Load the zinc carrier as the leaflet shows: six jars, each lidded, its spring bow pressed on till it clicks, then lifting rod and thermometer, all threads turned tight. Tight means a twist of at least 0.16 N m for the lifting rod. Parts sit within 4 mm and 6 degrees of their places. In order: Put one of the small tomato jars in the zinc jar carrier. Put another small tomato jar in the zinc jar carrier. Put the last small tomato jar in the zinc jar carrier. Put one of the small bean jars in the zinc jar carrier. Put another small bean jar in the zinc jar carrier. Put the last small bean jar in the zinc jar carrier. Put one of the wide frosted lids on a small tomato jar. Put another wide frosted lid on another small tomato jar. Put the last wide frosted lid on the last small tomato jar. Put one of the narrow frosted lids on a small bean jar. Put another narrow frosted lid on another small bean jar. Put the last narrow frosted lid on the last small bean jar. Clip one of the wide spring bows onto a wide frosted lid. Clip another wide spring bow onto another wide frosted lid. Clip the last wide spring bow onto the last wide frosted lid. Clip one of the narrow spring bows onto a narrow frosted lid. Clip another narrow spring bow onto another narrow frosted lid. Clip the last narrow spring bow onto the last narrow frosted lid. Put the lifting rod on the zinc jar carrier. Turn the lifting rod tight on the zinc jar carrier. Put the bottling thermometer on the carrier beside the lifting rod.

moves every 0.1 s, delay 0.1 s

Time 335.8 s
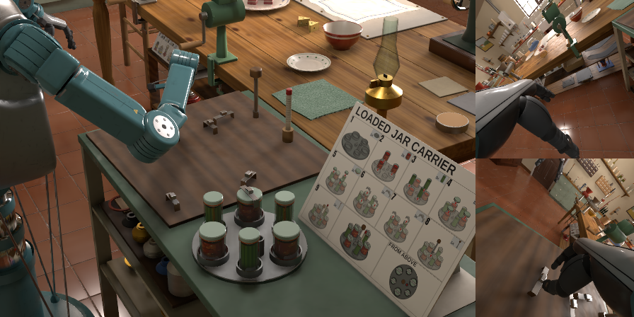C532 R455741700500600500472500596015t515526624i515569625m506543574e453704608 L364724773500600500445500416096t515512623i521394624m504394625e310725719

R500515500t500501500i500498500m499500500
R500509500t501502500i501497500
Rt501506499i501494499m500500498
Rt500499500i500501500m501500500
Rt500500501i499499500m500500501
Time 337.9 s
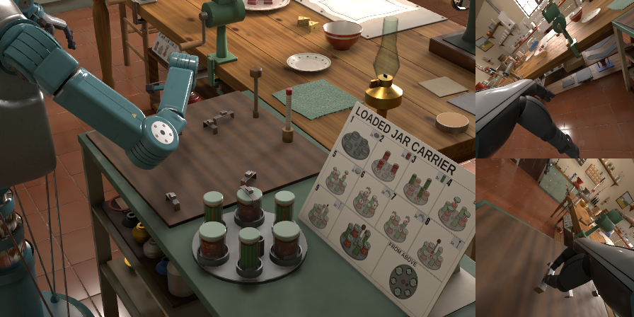C532 R460738692500600500489500599003t515536624i515564625m506544568e453704601 L364724773500600500445500416096t515512623i521394624m504394625e310725719

R517492468500520500500
R517493468500520500500m500500497
R517494468500520500500
R517495469500520500500m500501497
R517495469499520500500
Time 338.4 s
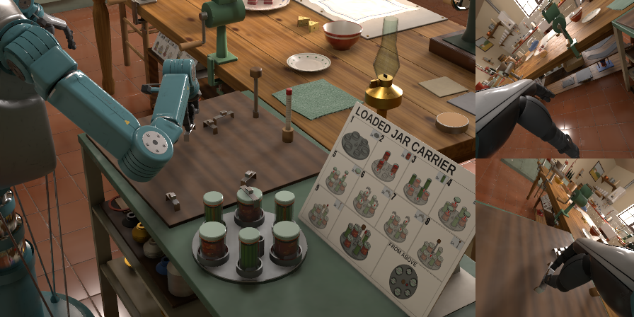C532 R468734675500600501525499597003t515536624i515564625m506544565e452700583 L364724773500600500445500416096t515512623i521394624m504394625e310725719

R517495468499520500500
R517495468500520500500
R517495468500520500500
R517494469500520500500
R517494469499520500500
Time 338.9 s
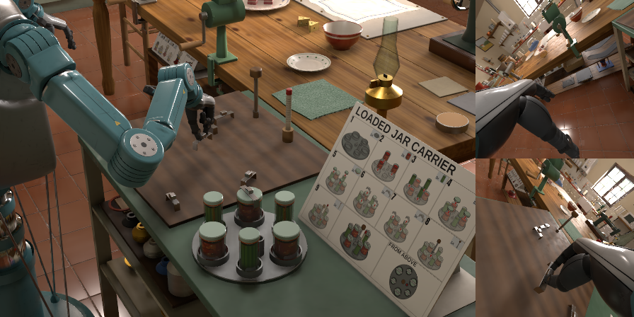C532 R478731657500600501561499579004t515536624i515564625m506545563e448693567 L364724773500600500445500416096t515512623i521394624m504394625e310725719

R517495469499520500500
R517495468500521500500e495483481
R517495468500521500500
R517494468499520500500
R517495468499520500500
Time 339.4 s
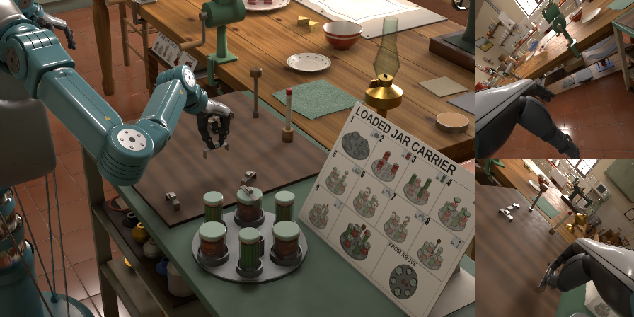C532 R486728642500600501584500555003t515536624i515564625m506545563e446686559 L364724773500600500445500416096t515512623i521394624m504394625e310725719

R517495468499520500500
R517495468500520500500
R517494468500520500500
R517495468499520500500
R517495468499520500500
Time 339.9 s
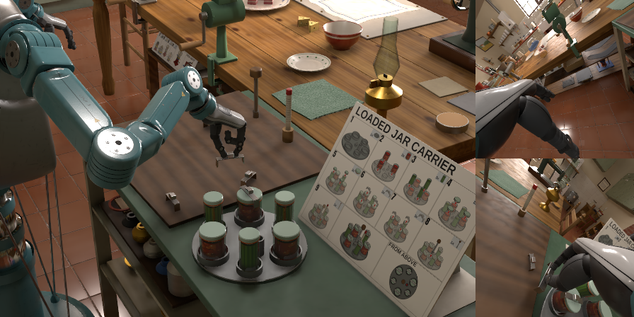C532 R495725626500600501598500522003t515536624i515564625m506545563e442684553 L364724773500600500445500416096t515512623i521394624m504394625e310725719

R516495469499520500500
R517494469499521499500
R517494469499521499500
R517495468500520500500
R517495468500520500500
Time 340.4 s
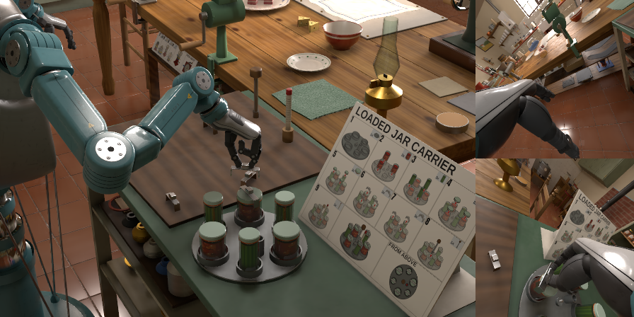C532 R503722609500600501599500485003t515536624i515564625m506545563e439687552 L364724773500600500445500416096t515512623i521394624m504394625e310725719

R517494468499520500500
R517494469499520500500e505495501
R517494469499520500500e506493500
R517494468499520500500
R517495468500521500500
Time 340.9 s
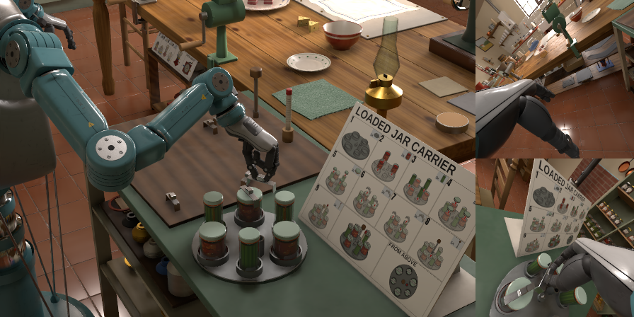C532 R513719591500600500585500448003t515536624i515564625m506545563e441685553 L364724773500600500445500416096t515512623i521394624m504394625e310725719

R517495469500521499500
R517496469499520499500
R517499468499520500500
R516503469499520500500
R515511473500517500500e508494505
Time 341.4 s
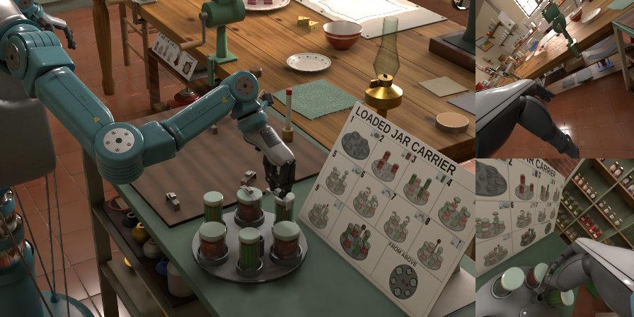C532 R521718576500600500563500422003t515536624i515564625m506545563e444683555 L364724773500600500445500416096t515512623i521394624m504394625e311725719

R512519478500514499500e506498505
R507522487499508499500
R502520496
R500512500500500500500
hold
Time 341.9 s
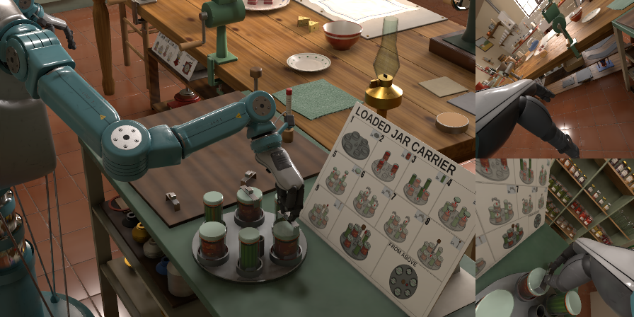C532 R525727568500600500549500413003t515536624i515564625m506545563e447683557 L364724773500600500445500416096t515512623i521394624m504394625e310725719

R500501500
hold
hold
R499500501
R499501503500501500500
R499502503
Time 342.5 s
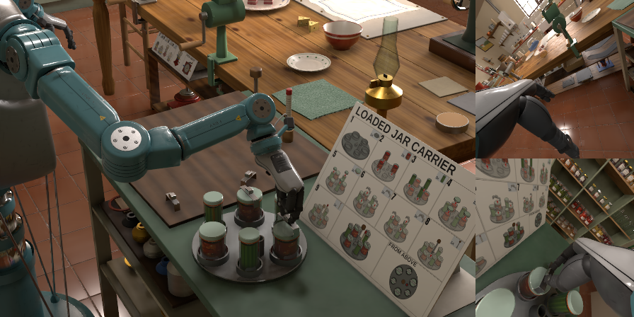C532 R525728568500600500550500413003t515536624i515564625m506545563e447684557 L364724773500600500445500416096t515512623i521394624m504394625e310725719

R499501502
R499502501
R500504500
R500506500
R500506500
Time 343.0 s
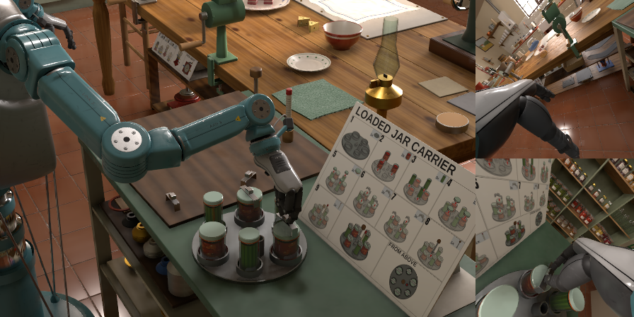C532 R525729569500600500549500413003t515536624i515564625m506545563e447684558 L364724773500600500445500416096t515512623i521394624m504394625e310725719

R500506500
R500506500
R500506500
R500506500
R500506500
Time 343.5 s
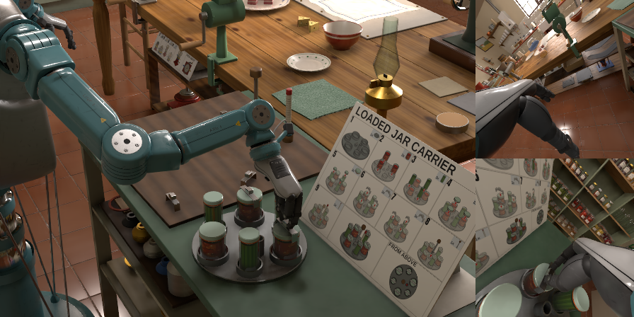C532 R525732569500600500549500413003t515536624i515564625m506545563e446686558 L364724773500600500445500416096t515512623i521394624m504394625e310725719

R500506500
R500507500
R500509500
R500512500
R500514500
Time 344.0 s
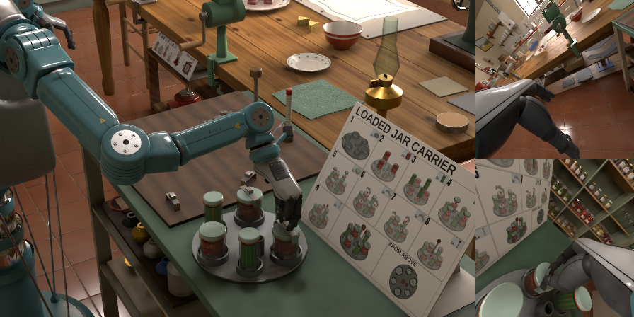C532 R525733569501600500549499413004t515536624i515564625m506545563e446686559 L363724773500600500445500416096t515512623i521394624m504394625e310725719

R500516500
R500516500
R501502500500500501500
hold
hold
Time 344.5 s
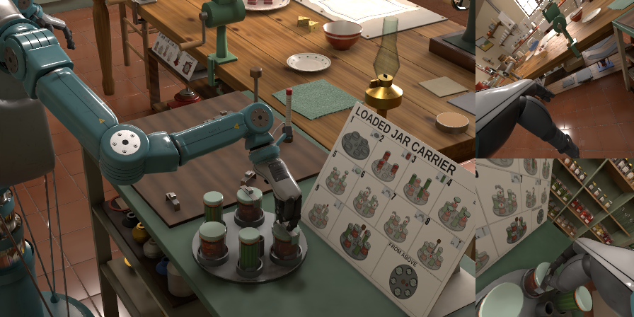C532 R525733569501600500548499412004t515536624i515564625m506545563e446687559 L363724773500600500445500416096t515512623i521394624m504394625e310725719

hold
hold
hold
R500502500500500501500t501505499i501495499
R499501500t500501500i500499500
Rt500499500i500501500
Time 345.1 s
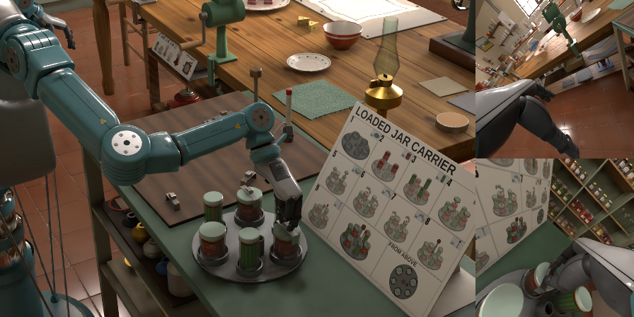C532 R525733569501600500548500412004t515536624i515564625m506545563e446687559 L364724773500600500445500416096t515512623i521394624m504394625e311725719

R500500501
R500491502500499500500
R500480506500498500500
R498477521500493500500t500496500i500504500
R496482538500488500500t500491500i500504500m500501503
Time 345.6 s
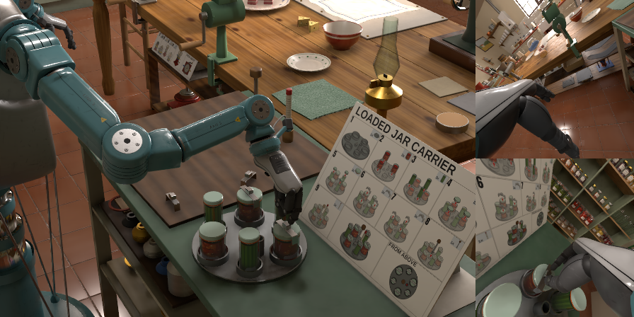C532 R525728571500600500550500414005t515535624i515566625m506545563e447685558 L364724772500600500445500416096t515512623i521394624m504394625e311725719

R495490551500484500500i500502500m500500506
R495497556500482500500
R494503558500481501500m500499504
R494505558501481501500m500500502
R495505558501481500500t501499500m500500502
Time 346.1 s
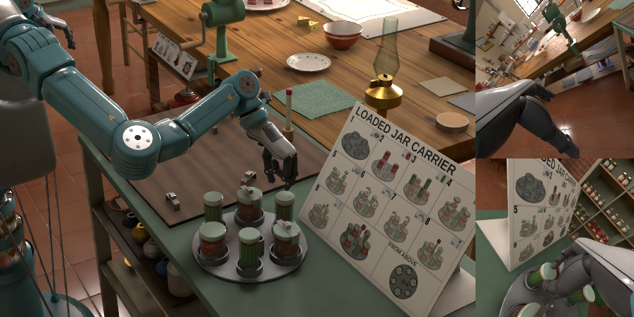C532 R522725598500600499574499433015t514526624i515569625m506544569e450687564 L364724773500600500445500416096t515512623i521394624m504394625e311725719

R495505558501481500500m500500502
R494505558500481500500m500500502
R494505558500481500500m500500502
R493505558501481500500m500500502e507509528
R492505558501481500500m500500502e506508528
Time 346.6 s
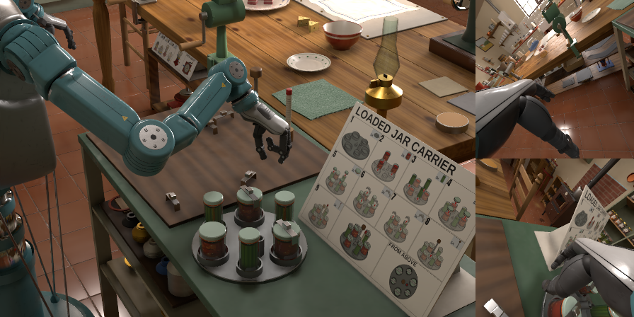C532 R519728632500600499593500465016t515526624i515569625m506544572e455694580 L364724773500600500445500416096t515512623i521394624m504394625e310725719

R489505557501482500500m500500502e505508529
R487505557501482500500
R485505556501481500500
R483505555500481500500m500500501
R481505554500481500500
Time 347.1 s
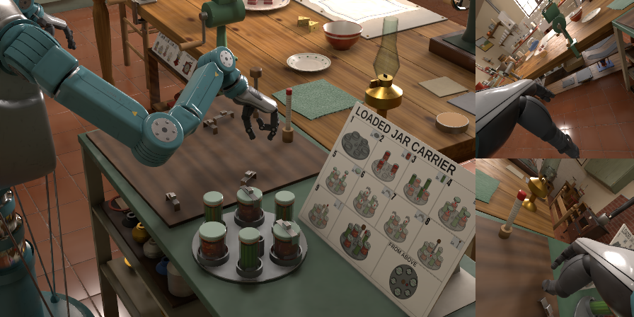C532 R513730658500600500600500494016t515526624i515569625m506544574e457697593 L364724773500600500445500416096t515512623i521394624m504394625e311725719

R479505554501481500500
R478505554501481500500
R478504554500482500500
R479504554500482500500
R478505554501481500500e497497532
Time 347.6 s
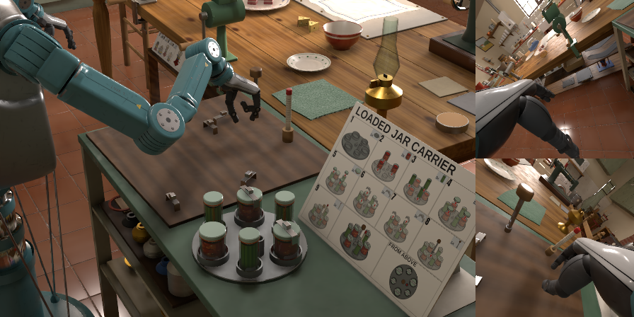C532 R502733687500600499596500527016t515526624i515569625m506544574e456700610 L364724773500600500445500416096t515512623i521394624m504394625e311725719

R478506553501481500500
R479505553501482500500
R480507549501483500500
R482508543501485500500
R488510531500489500500
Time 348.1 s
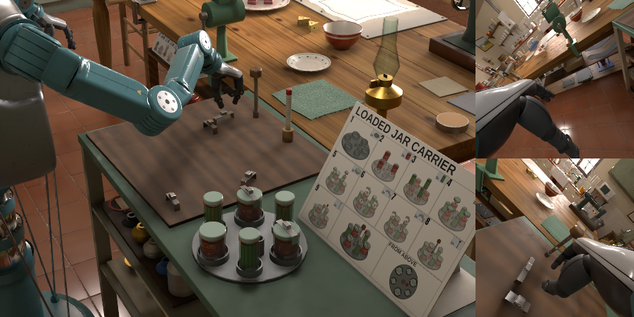C532 R491736713500600500582500557016t515526624i515569625m506544574e453699628 L364724773500600500445500416096t515512623i521394624m504394625e310725719

R492510519500493500500
R496507509
R499503502501499500500
hold
hold
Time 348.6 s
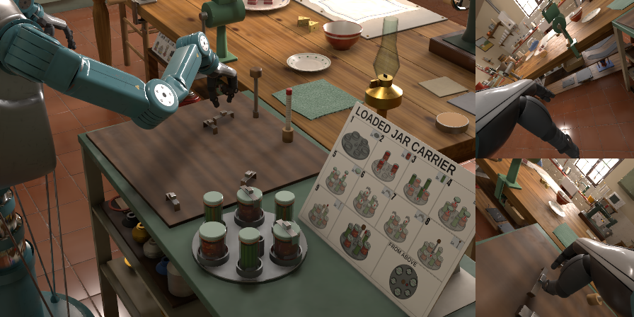C532 R488739721500600500577500564016t515526624i515569625m506544574e450698634 L364724773500600500445500416096t515512623i521394624m504394625e310725719

hold
R500508500
R500516500t500502500i500498500
R500519500
R500516500t500506499i500494499m500500497
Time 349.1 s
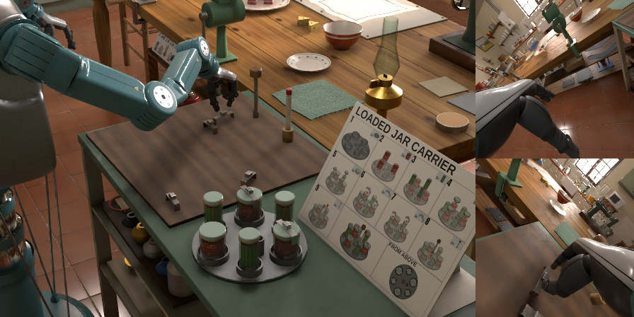C532 R488743721500600500577500564015t515526624i515568625m506544574e450699634 L364724773500600500445500416096t515512623i521394624m504394625e310725719

R500509500t499500500i500499500m499500500
R500503500t500503499i500496499m500500499
R500500500t500497501i500502501m500500502
Rt500500501i500499501
Rt500502501i500497501m500500501
Rt500505500i500495500
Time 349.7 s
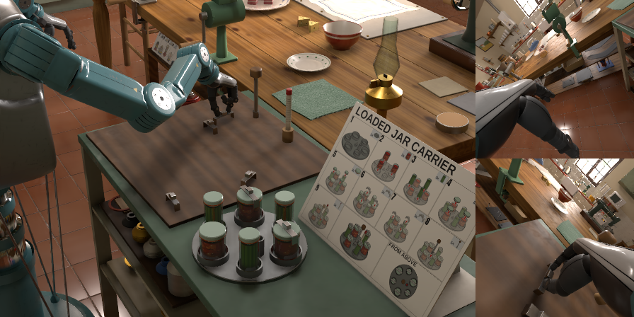C532 R488747721500600500577500564011t515528624i516565626m506543574e449700634 L364724773500600500445500416096t515512623i521394624m504394625e310725719

Rt500505500i500493500
Rt500501500i501493500
hold
Rt500505499i501494498
Rt501510497i501492496m500500497
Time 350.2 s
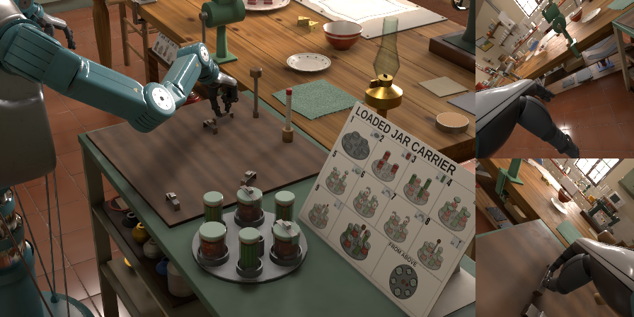C532 R488746721500600500577499564007t515530625i516559627m506543574e449700634 L364724773500600500445500416096t515512623i521394624m504394625e310725719

R500499500t501513496i501491496
R500490500i501490497m500500497
R500479498500499500500t501511497m500500497
R498471486500496500500i502489497m500500497
R496470472500493500500m500500497e517498467
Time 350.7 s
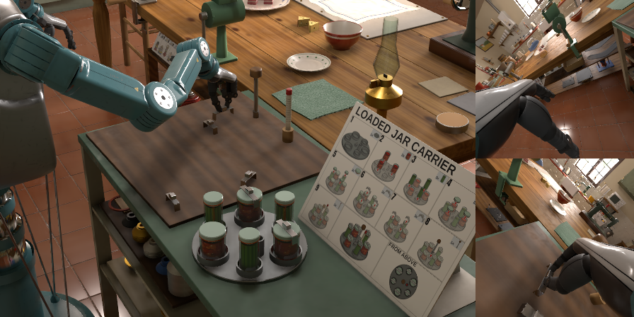C532 R488741720500600500576500565005t515532624i515560626m506544570e450699634 L364724773500600500445500416096t515512623i521394624m504394625e310725719

R494476458500489500500
R492483449500486501500m500500497
R491488445499485501500
R491491443499485501500
R491493443499485501500m500500497
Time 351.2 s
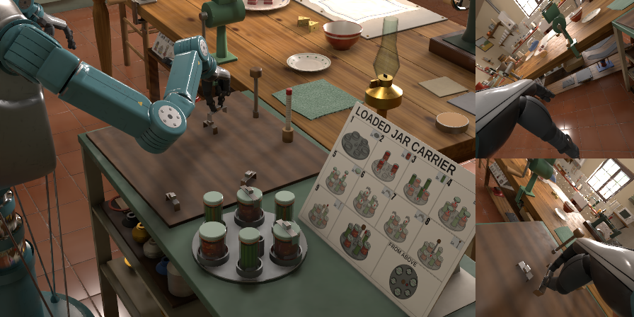C532 R484730693501600500559499581005t515532624i516560626m506544566e458698603 L364724773500600500445500416096t515512623i521394624m504394625e311725719

R491493443500485501500
R491493443500485501500
R491493443500485501500m500501498
R492493444500485501500
R493493443499485501500
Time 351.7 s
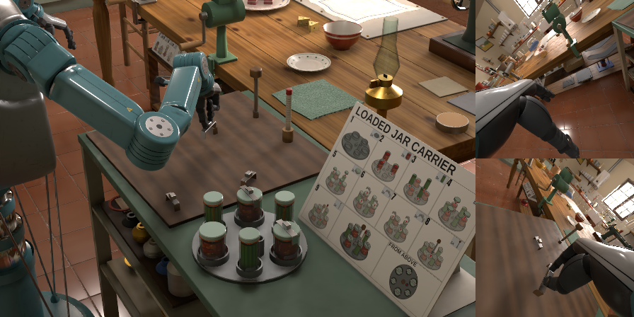C532 R479727667500600501538499593005t515532624i516560626m507545563e457689577 L364724773500600500445500416096t515512623i521394624m504394625e310725719

R495493443499485501500
R496493443500484501500
R498492444500484501500e488404478 Le500500499
R503491444500486500500e483428487
R508491442500487500500e477459484
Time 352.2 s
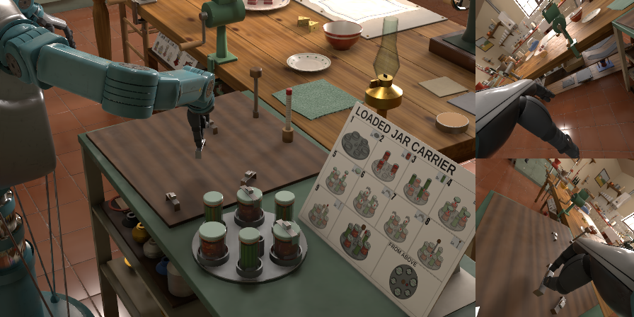C532 R477724638500600499510501599006t515532624i516560626m507545562e452650555 L364724773500600500445500416096t515512623i521394624m504394625e311725719

R508493442500486500500
R508493443500485500500
R508493443500485500500
R509492443500485501500
R509493442500485501500
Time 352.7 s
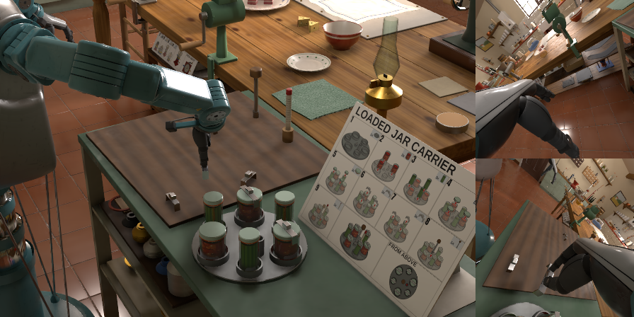C532 R481719606500600500482500598006t515532624i516560626m507545562e439636546 L364724773500600500445500416096t515512623i521394624m504394625e311725719

R508493443500485500500
R508494443499486500500
R508497443499486500500
R509502444499486500500
R507513455499488500500
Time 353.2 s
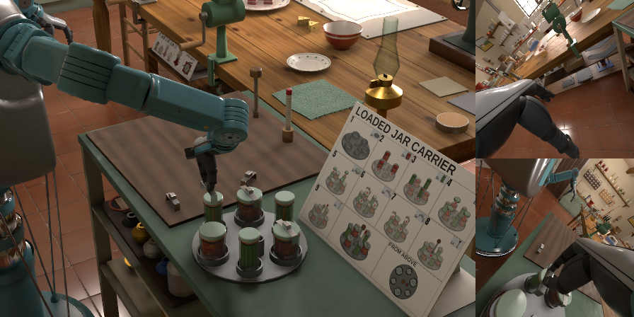C532 R484717580500600501460499592006t515532624i516560626m507545562e437636544 L364724773500600500445500416096t515512623i521394624m504394625e311725719

R505524468499491500500
R502527483
R501522493
R500512498499500500500
hold
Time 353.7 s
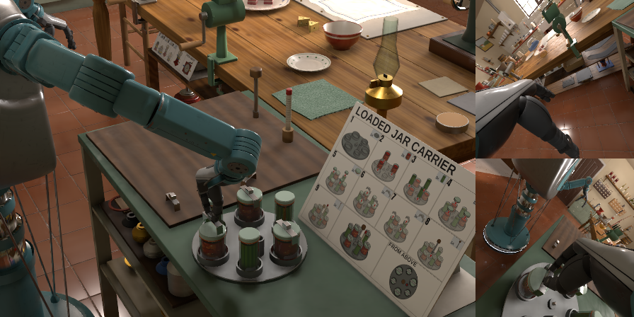C532 R486727568500600501451500587006t515532624i516560626m507545562e441643546 L364724773500600500445500416096t515512623i521394624m504394625e311725719

hold
hold
R500501500500501500500
R500502501500503500500
R500504501
R500505500
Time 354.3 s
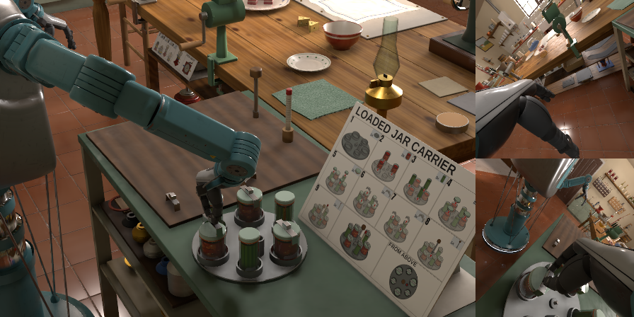C532 R486728568500600500453500588006t515532624i516560626m507545562e442644546 L364724773500600500445500416096t515512623i521394624m504394625e311725719

R500506500
R500506500
R500506500
R500506500
R500506500
